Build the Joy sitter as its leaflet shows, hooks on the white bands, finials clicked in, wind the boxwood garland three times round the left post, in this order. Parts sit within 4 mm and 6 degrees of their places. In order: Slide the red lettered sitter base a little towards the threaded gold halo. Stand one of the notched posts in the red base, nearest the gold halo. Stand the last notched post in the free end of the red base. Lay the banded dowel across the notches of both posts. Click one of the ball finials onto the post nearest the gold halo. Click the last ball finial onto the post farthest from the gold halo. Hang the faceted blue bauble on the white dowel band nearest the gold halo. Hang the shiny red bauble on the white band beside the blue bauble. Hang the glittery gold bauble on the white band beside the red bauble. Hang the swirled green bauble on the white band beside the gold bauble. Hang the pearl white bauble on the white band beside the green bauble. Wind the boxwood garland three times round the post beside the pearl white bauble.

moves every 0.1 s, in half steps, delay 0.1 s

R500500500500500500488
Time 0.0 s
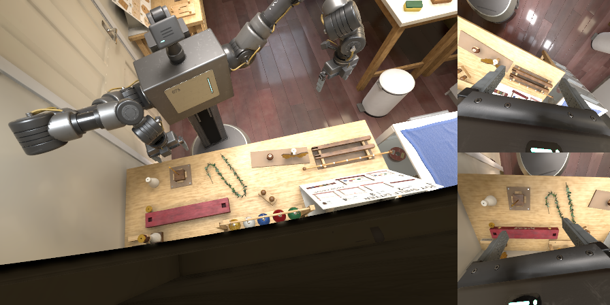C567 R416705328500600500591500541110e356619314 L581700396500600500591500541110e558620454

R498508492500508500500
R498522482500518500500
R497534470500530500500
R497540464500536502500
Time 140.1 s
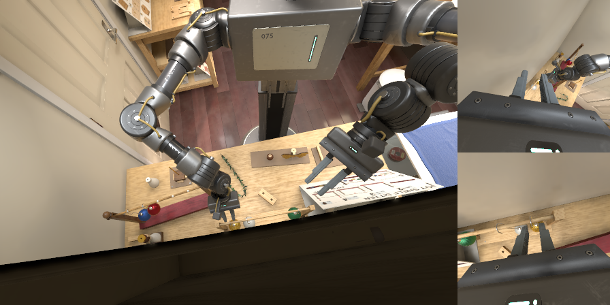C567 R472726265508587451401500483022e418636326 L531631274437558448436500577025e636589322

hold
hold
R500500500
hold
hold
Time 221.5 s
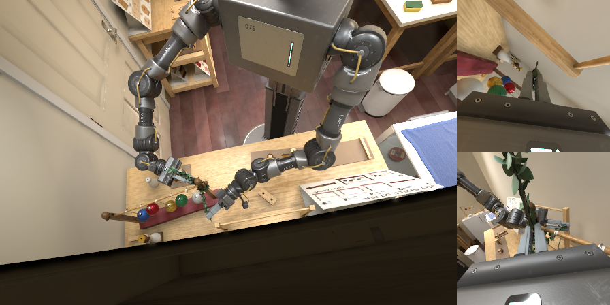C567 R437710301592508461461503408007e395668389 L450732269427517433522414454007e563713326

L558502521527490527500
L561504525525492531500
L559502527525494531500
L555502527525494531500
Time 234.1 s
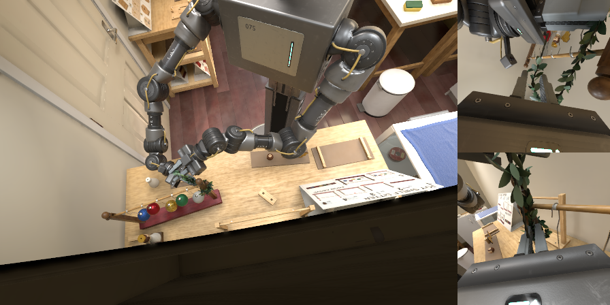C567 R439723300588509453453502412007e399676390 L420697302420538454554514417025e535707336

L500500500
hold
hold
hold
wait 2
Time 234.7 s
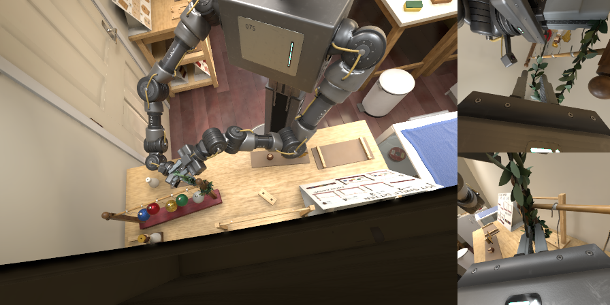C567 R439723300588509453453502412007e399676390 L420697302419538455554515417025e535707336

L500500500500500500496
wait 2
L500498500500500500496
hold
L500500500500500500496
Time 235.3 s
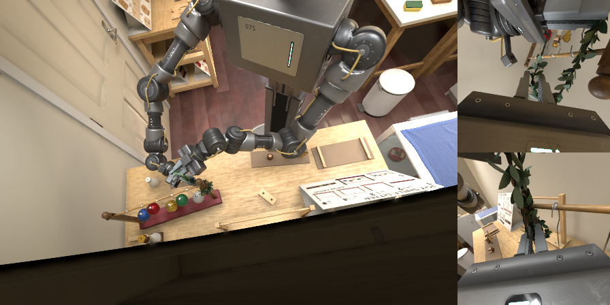C567 R439723300588509453453502412007e399676390 L420697302419538455554515417017e535707336

hold
L500500500500500500496
hold
L500498500500500500497
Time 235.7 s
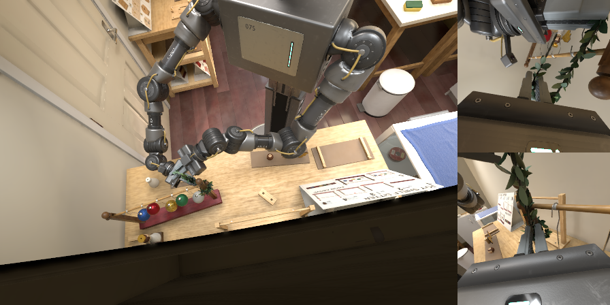C567 R439723300588509453453502412007e399676390 L420697302419538455554515417009e535707336

hold
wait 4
R500500500500500500523
hold
hold
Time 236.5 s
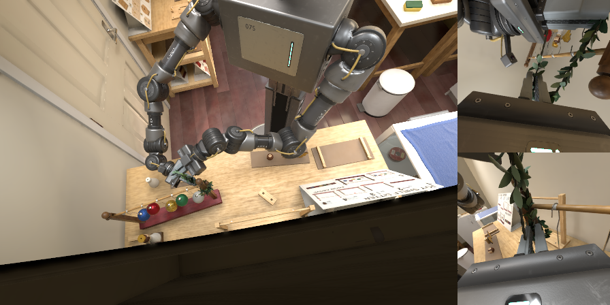C567 R439723300588509453453502412007e399676390 L420696302419538455554515417007e535707336

R502500500
hold
hold
hold
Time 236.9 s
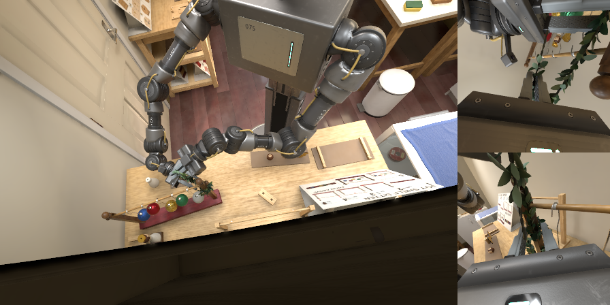C567 R439723300588509453453502412030e399676390 L420696302419538455554515417007e535707336

hold
R496500502
R476498513
R457496523500502500500
R457502529500510500500
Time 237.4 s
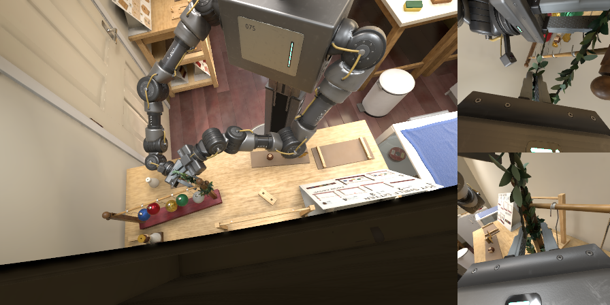C567 R438723301588509453453502412030e399676390 L420696302419538455554515417007e535707336

R471510527498522500500 L502500502
R496516520498530502500 L510502506490504504500
R514518512500534502500 L520504510480510510500
R524520507500536500500 L530506515474514513500e560522481
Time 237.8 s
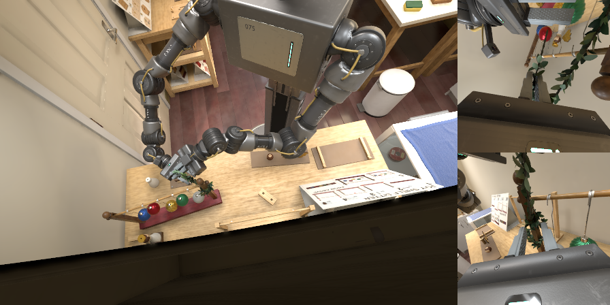C567 R432725306581509442442501419030e393676401 L421696303419536455553514416007e536708336

R526522505500536500500 L536504515472514515500e566522482
R524520507498536500500 L536508515470512515500e566520486
R522520509498534500500 L536510517468512515500
R518520510500532500500 L544514521466512513500
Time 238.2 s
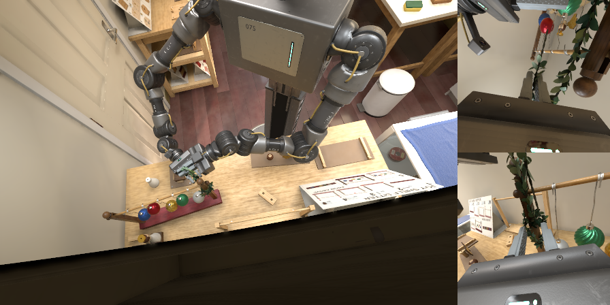C567 R437729307564509424424500435030e391679410 L427698306412520457544501410007e548712332

R516516506500528502500 L553518523466510509500
R510508502500518502500 L563524524470506503500
R504504500 L570530522472504495500
L571536524476502491500
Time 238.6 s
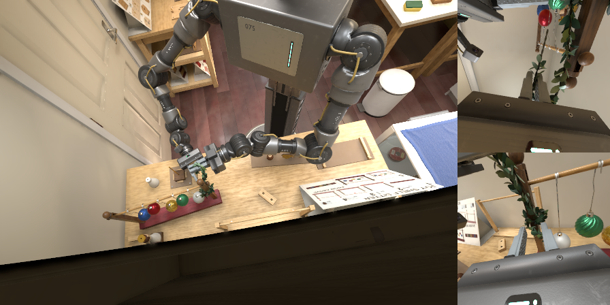C567 R440732308549509413413500451030e392684415 L437701310408504460538483409007e563716332

L569540524478500491500
L569542524480498492500
L568542522482496492500
L560540519488496494500
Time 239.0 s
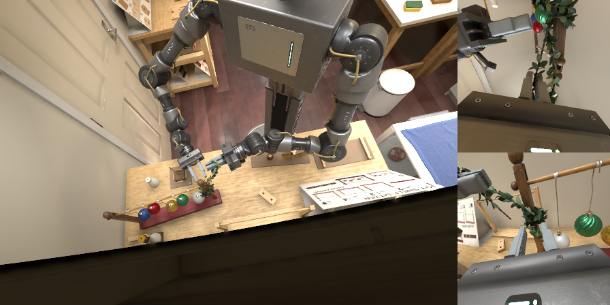C567 R440732308549509413413500451030e392684415 L452709315408504460537466413007e578719335

L548534515492496498500
L528520509
hold
hold
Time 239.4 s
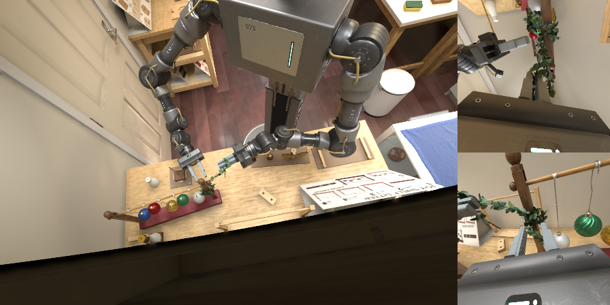C567 R440732308549509413413500451030e392684415 L462716318409503458538460417007e587720340

hold
L500500500
hold
hold
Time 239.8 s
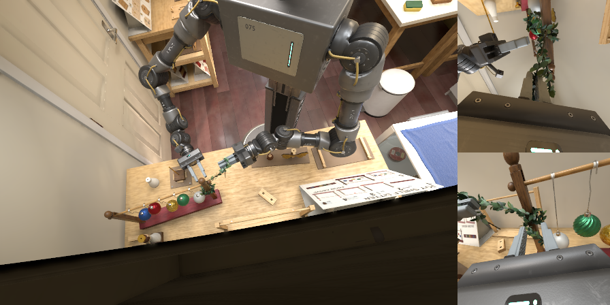C567 R440732308549509413413500451030e392684415 L462716318410503458538460417007e587720340

R500500502500500500528
hold
hold
hold
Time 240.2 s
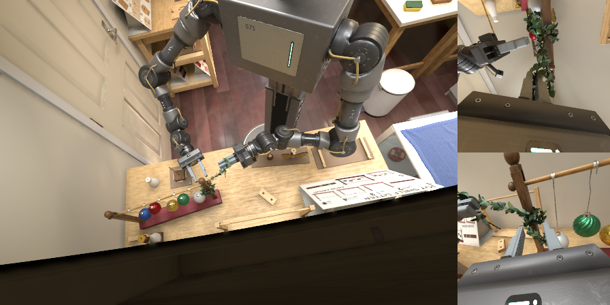C567 R440732309549509413413500451045e392684416 L462716318410503458538460417007e587720340

hold
hold
R508500486
R521500462e515504462
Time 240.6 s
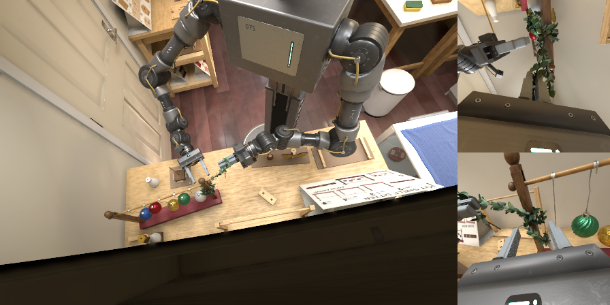C567 R440732308549509413413500451058e392684416 L462716318410503458538460417007e587720340

R531498445
R533498443 L502500498
R531500447
R527500453
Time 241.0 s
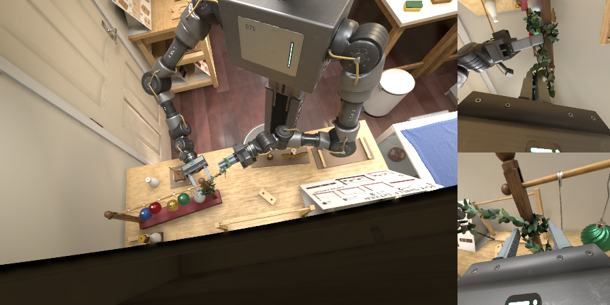C567 R445732298549509413413500451058e396685407 L462716318410503457538460417007e587720340

R519498464
hold
R504500496
hold
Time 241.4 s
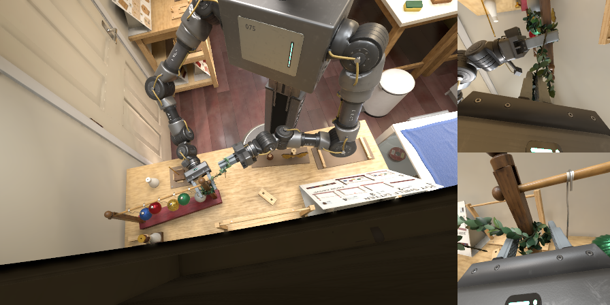C567 R449732292549509413413500451058e400687401 L462716318410503458538460417007e587720340

hold
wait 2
R500500500500500500497
hold
hold
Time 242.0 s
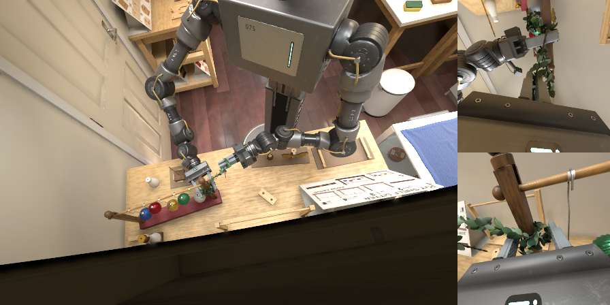C567 R449732292549509413413500451058e400687401 L462716318410503458538460417007e587720340

R500500500500500500497
R500500500500500500497
hold
R500500500500500500497
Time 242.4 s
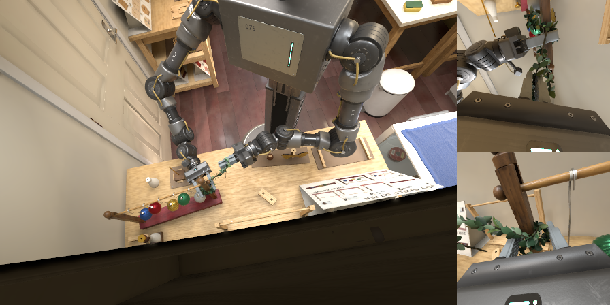C567 R449732292549509413413500451052e400687401 L462716318410503458538460417007e587720340

hold
R500500502500500500497
hold
R500500500500500500497
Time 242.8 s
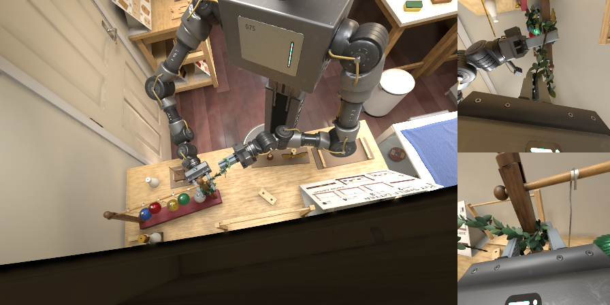C567 R449732292549509413413500451046e400687401 L462716318410503458538460417007e587720340

hold
R500500500500500500497
hold
R500500500500500500497
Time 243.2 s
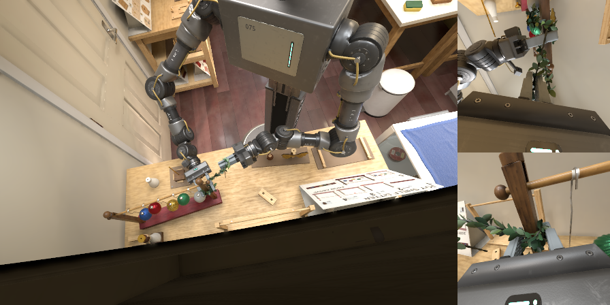C567 R449732292549509413413500451041e400687401 L462716318410503458538460417007e587720340

hold
R500500500500500500497
hold
R500500502500500500497
hold
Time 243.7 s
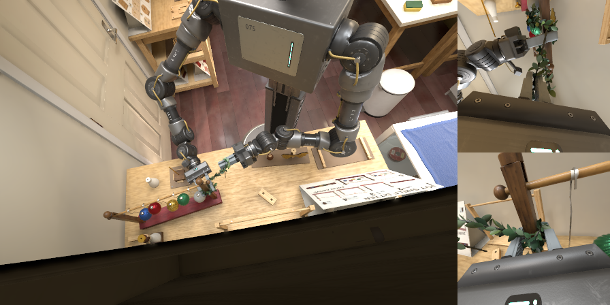C567 R449732292549509413413500451037e400687401 L462716318410503458538460417007e587720340

R500500502500500500497
hold
L504502500498500498500
L522514495488500494500e520494490
L544530489476498489500e540490489
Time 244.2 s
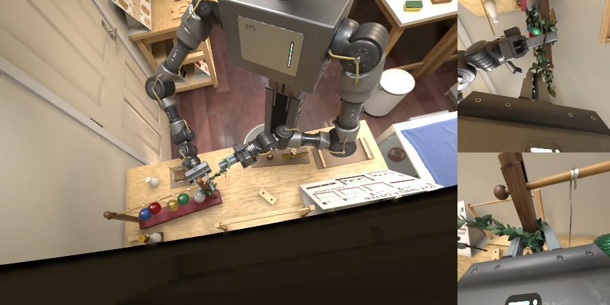C567 R449732292548509413413500451036e400687401 L462716318410504458537458417007e587720340

L559540477472498485500
L561544467474496487500
L549536449484496492500
L532526433496494498500
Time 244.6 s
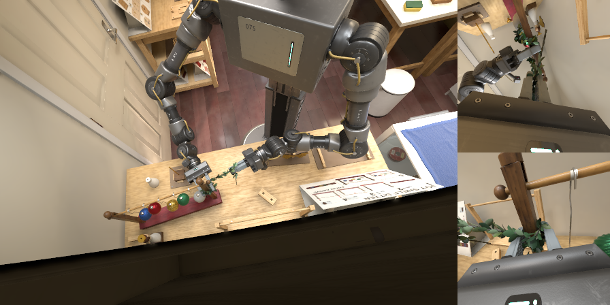C567 R449732292548509413413499451036e400687401 L473724312411504455535442427007e596718337

L510512420512492506500
L494508418524492513500
L482504426532494517500
L480502433534494519500
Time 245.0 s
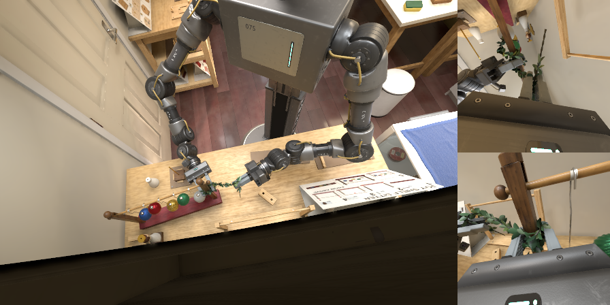C567 R449732292548509413413500451036e400687401 L475727297413503451541451423007e598715332

L479500447534494519500
L479498457534496519500
L479496467536496521500e474500489
L479494471534496521500
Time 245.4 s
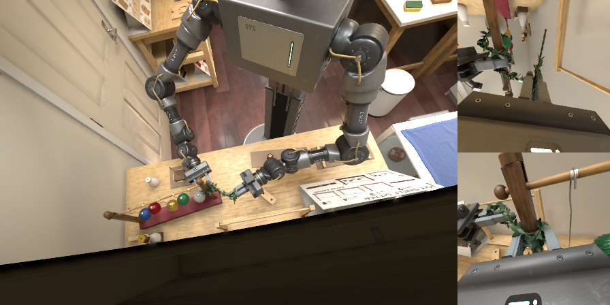C567 R449732292548509413413500451036e400687401 L470727286414503449548476416007e593715329

L479494477534498521500
L478492479534498521500
L478492481534496519500
R500500500500500500497 L478492483534496519500
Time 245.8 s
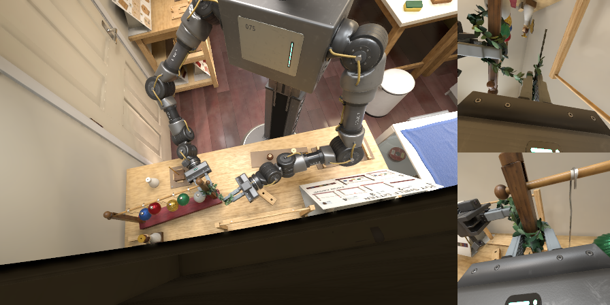C567 R449732292548509413413500451036e400687401 L466726282414503449552504414007e588715329

L476492487534494521500
L476492485531492523500
L474492489531492523500
L476490489531492523500
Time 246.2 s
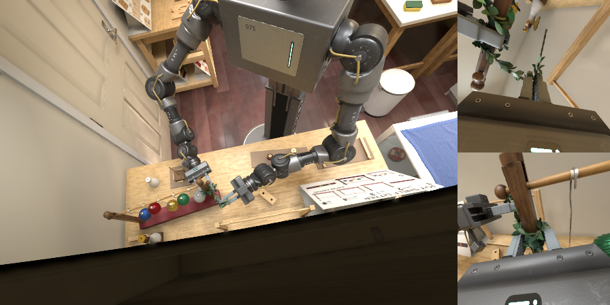C567 R449732292548509413413499452036e400687401 L461724279416503446552531421007e582717331

L480490490531494523500
L482492488529496523500
L484492488529496523500
L486490488531498523500
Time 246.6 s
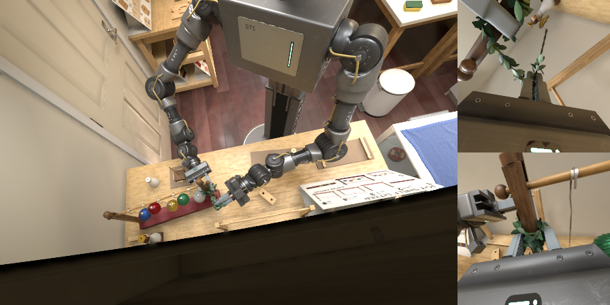C567 R449732292548509413413499452036e400687401 L457722276418501443548556432007e575718334

L488490488531500525500e484498502
L490490486531500525500
L490492488531500525500
L492492488531500523500
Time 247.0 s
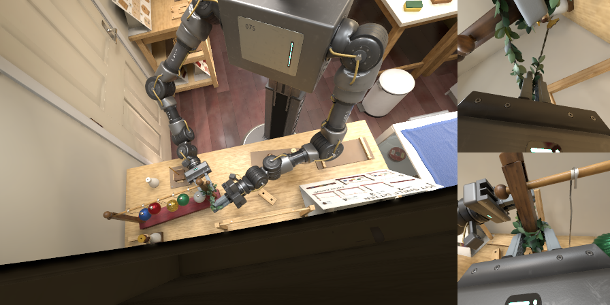C567 R449732292548509413413499452036e400687401 L455720274418500443537577447007e571718335

R500498500500500500497 L492494490531500523500
L490492492531500523500
L490494494531500523500
R500500502502498500497 L492494498531500523500
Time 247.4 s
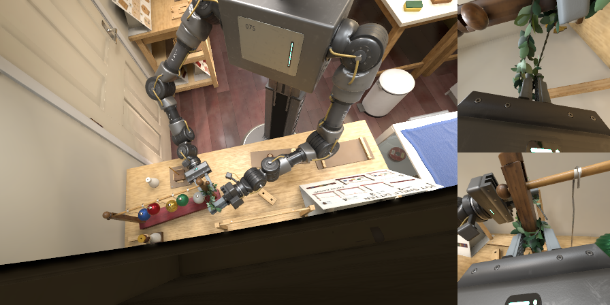C567 R449732292548509413412499452035e401687401 L453719272418500443523591466007e568719337

L492494502531502523500
R500500502500500500500 L492494504534506521500
L490496508532510521500
L486496512530514519500e500496488
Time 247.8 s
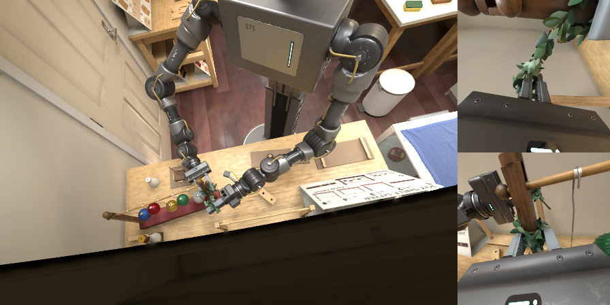C567 R449732292548509413413500451035e400687401 L451718272416500445508599488007e565719340

L478498519520524512500
L469498527510534506500
L465500535504538502500
L465500541502538500500
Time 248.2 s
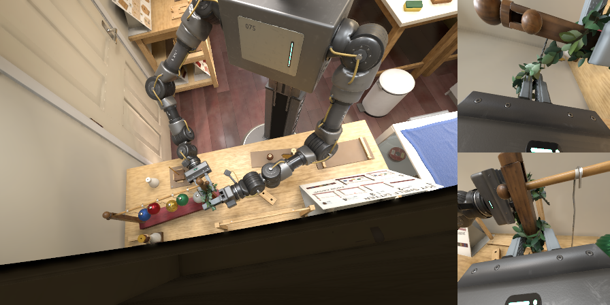C567 R449732292548509413413500452035e400687401 L446718276408499461500600500007e566717335

L467500547500536498500
L471502547500532498500
L481500532500520500500
L492500514
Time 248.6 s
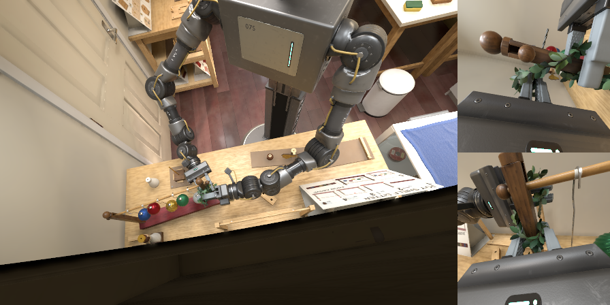C567 R449732292548509413413500452036e400687401 L439718285401500483500600500007e564714327

hold
hold
R500500500500500500514
hold
hold
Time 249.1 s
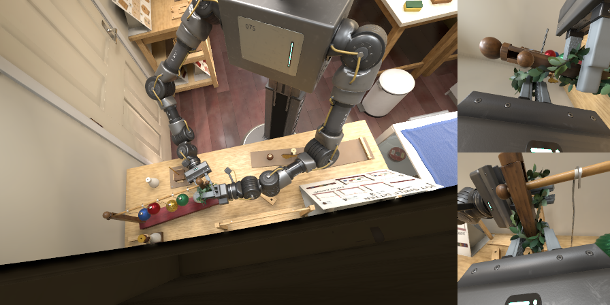C567 R449732292548509413412500452036e400687401 L439718286401500485500600500007e564713326

hold
hold
hold
R498498504
R487496526
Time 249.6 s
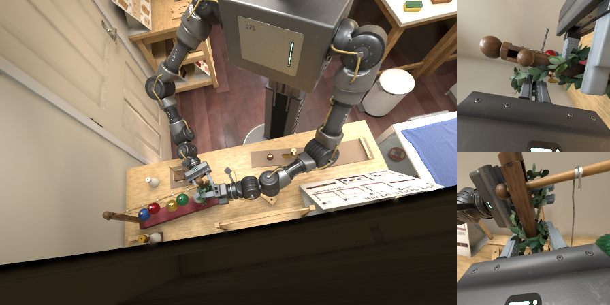C567 R449732292548509413413500452050e400687401 L439718286401500485500600500007e564713326

R473494549
R462492565
R460486567
R459472555500502498500
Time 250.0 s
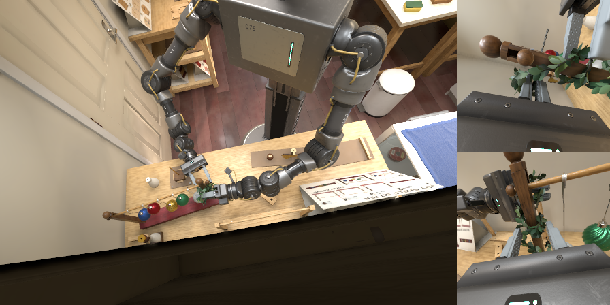C567 R443731302548509413412500452050e395685408 L439718286401500485500600500007e564713326

R461456541500506500500
R465446523500510500500
R474446513500510500500
R484464506
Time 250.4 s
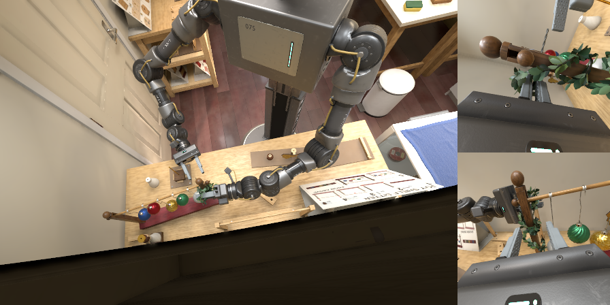C567 R436722310544509411410500456050e388679419 L439718286401500485500600500007e564713326

hold
hold
hold
hold
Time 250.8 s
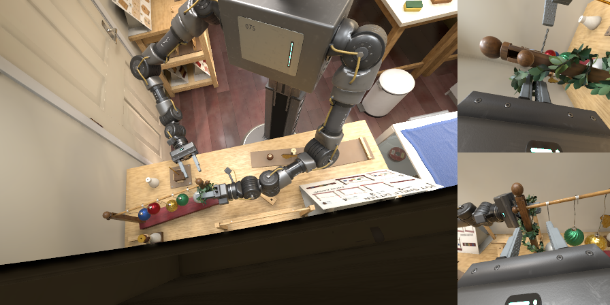C567 R434719310542509410410500457050e386676421 L439718286401500485500600500007e564713326

hold
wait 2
R510496486500500500496
R519494472e507500470
R523494467
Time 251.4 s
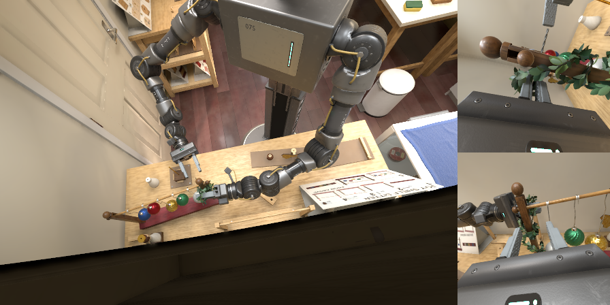C567 R435719310542509410410500457050e386677420 L439718286401500485500600500007e564713326

R521496468500500500496
R515498470
R513500476500500500496
R506502486
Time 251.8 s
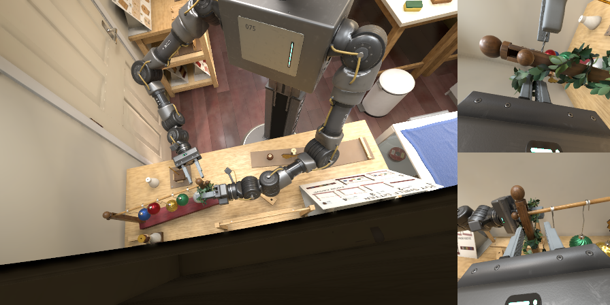C567 R439718303543509410410500457042e388677414 L439718286401500485500600500007e564713326

R504500494500500500496
hold
R500500500500500500496
hold
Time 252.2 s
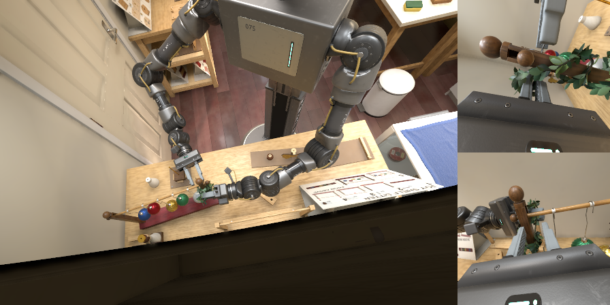C567 R440719301543509410410500457034e389678412 L439718286401500485500600500007e564713326

R500500502500500500496
hold
R500500500500500500496
R500500500
